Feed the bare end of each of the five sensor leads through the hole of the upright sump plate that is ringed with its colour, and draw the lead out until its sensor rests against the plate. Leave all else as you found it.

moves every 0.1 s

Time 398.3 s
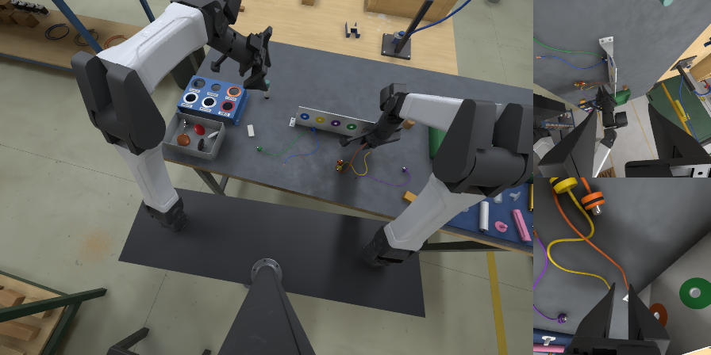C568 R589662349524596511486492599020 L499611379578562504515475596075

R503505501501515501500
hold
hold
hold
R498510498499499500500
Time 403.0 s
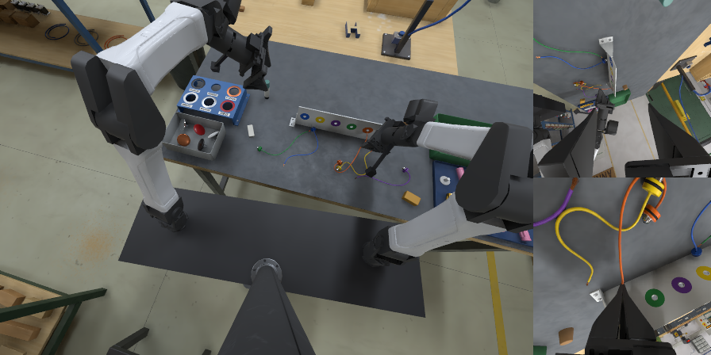C568 R585657348486583554424456549000 L498611379578562504515475596075

R499502501
hold
hold
R498503502500500501500
R498504503
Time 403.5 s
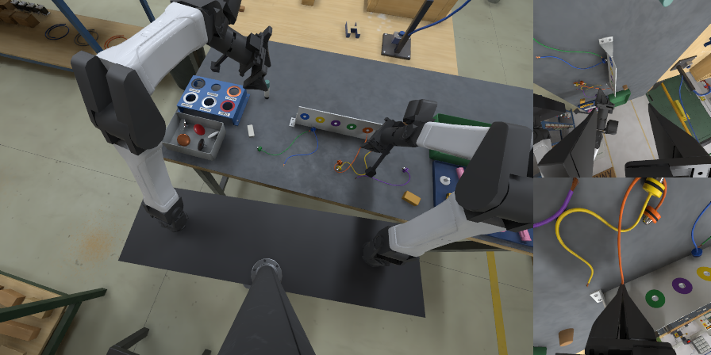C568 R585657348486583553424456549000 L498611379578562504515475596075

R498504503
R498503502
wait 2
R498497503501500501500
R498494503502499501500
R497493503
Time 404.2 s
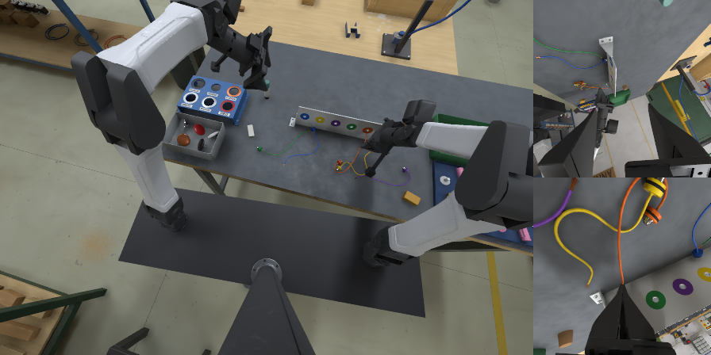C568 R585658348486583553425456549000 L498611379578562504515475596075

R497493503502500500500
R499494503502500500500
hold
hold
R500495506503500499500
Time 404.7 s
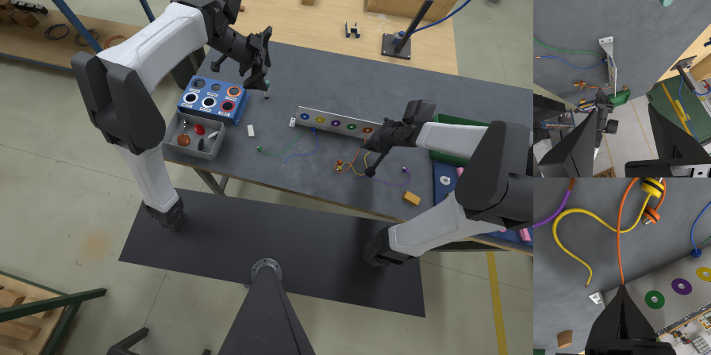C568 R585658348485583554425456548000 L498611379578562504515475596075

R501496509504500499500
R502495511505500499500
R502495511505500499500
R501496508504500499500
hold
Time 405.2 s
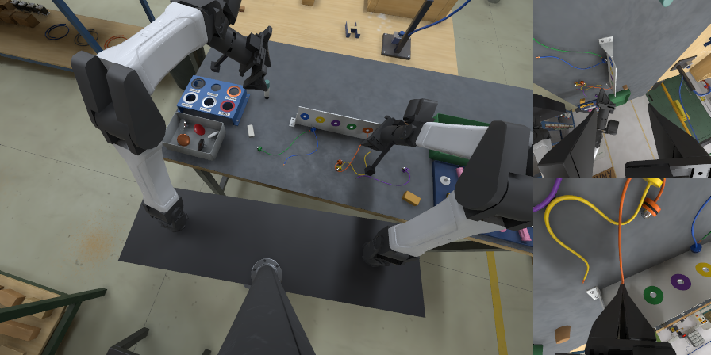C568 R585657351486581557424455547000 L498611379578562504515475596075

hold
hold
hold
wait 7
R499499501500500500500
R498501497498500501500
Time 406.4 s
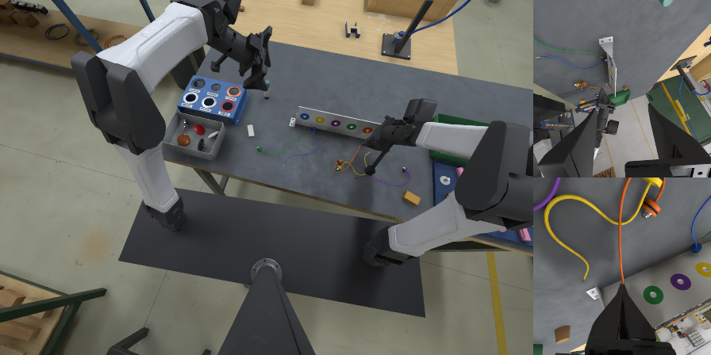C568 R585657350486581557424455547000 L498611379578562504515475596075

R498502495497500501500
R497502496497500501500
R498501497
hold
hold
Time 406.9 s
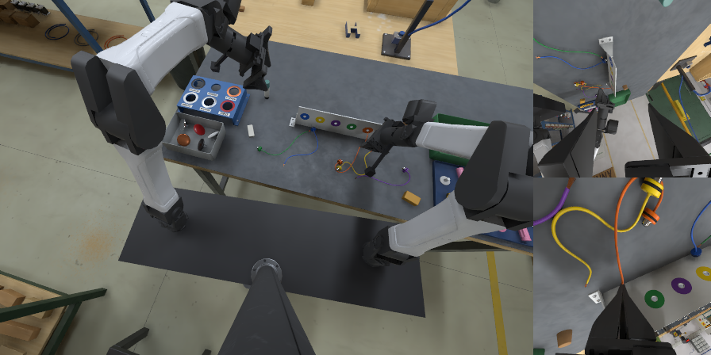C568 R585657349486583554425455548000 L498611379578562504515475596075

R496499501500499502500
R495497502501498503500
R495497502
R496498501501499502500
hold
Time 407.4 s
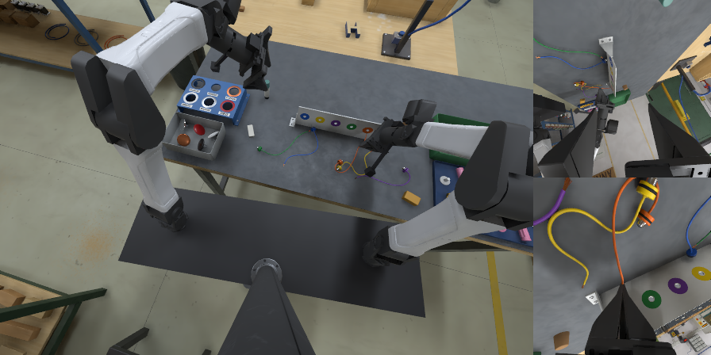C568 R584657349483582554425453547000 L498611379578562504515475596075

hold
hold
R500498505502500500500
R502496509504500499500
R504495511506500498500
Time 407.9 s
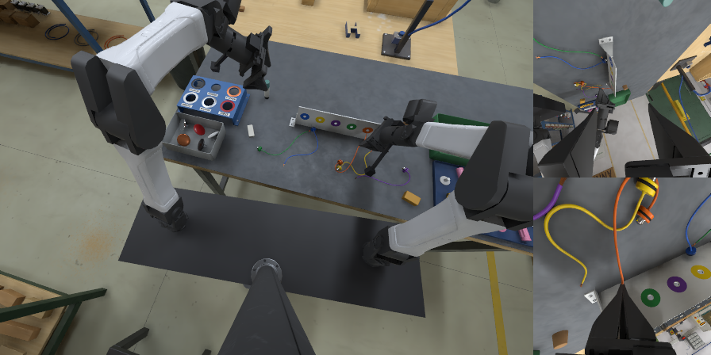C568 R584656350483581556425453546000 L498611379578562504515475596075

R503494511506500499500
R501496508504500499500
hold
hold
hold
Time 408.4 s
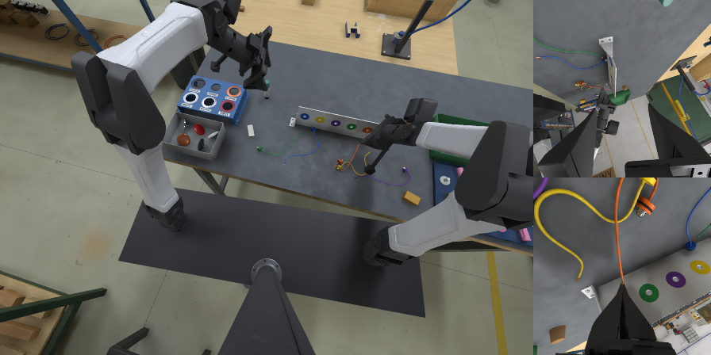C568 R585656352484579559424452544000 L498611379578562504515475596075

R501498503
R501500503
R501502502500500499500
R502504503
R503504505501501499500
R502503508503501498500
R504501510504501498500
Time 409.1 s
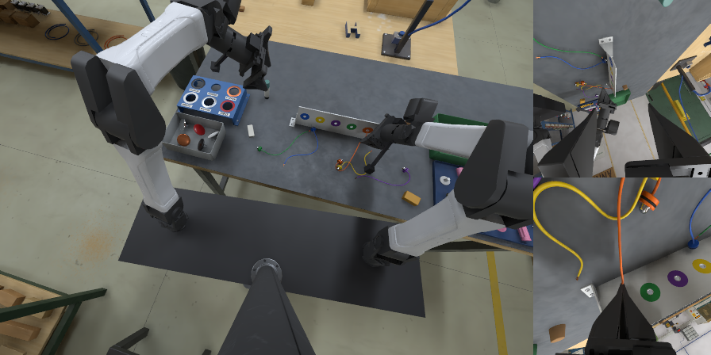C568 R585656353485578561424452544000 L498611379578562504515475596075

R503502508
R501504504501500499500
R501503502
hold
hold
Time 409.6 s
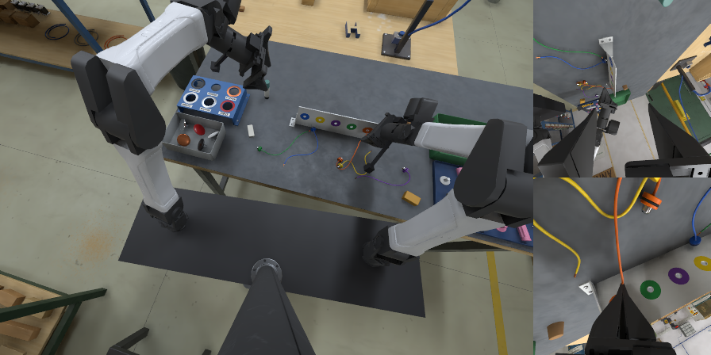C568 R586656354486577562424452543000 L498611379578562504515475596075

hold
R501502506500498497500
R502502509500495493500
R505501512502492488500
R506499512504490485500
